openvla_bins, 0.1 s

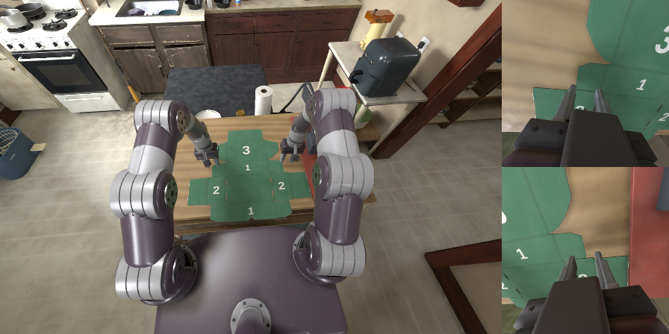R 170 -38 897, -10 53 84, 99 -1 12, 36. L -177 -15 882, 9 52 85, 99 -11 -4, 36. Base. Head -6 58. Camera 1711, 0 -53 -85

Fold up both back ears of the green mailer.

125 134 137 128 128 127 99 126 133 137 128 128 127 97 128 128 128 128 128
